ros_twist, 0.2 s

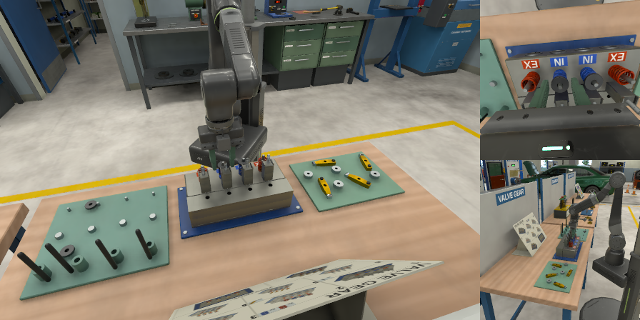R 368 164 123, 0 0 -100, -64 77 0, 40. Base. Camera 819 437 561, -70 -34 -63, -43 90 -1

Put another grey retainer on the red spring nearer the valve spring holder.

twist: {linear: {x: 0.005, y: -0.006, z: 0.037}, angular: {x: -0.01, y: 0.00, z: 0.02}}
gripper: {position: 0.040}
cmd_vel: {linear: {x: 0.000, y: 0.000}, angular: {z: 0.00}}
